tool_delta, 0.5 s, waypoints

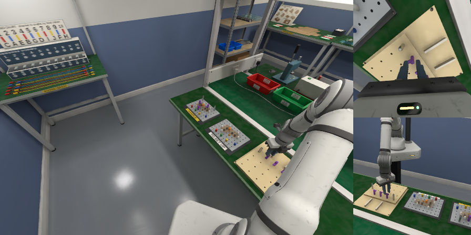R 532 730 420, 0 100 -1, 100 0 2, 21. Base. Camera 1551, 0 72 70, 100 0 0

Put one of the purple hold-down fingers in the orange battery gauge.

R501500515499500500501 B499500500
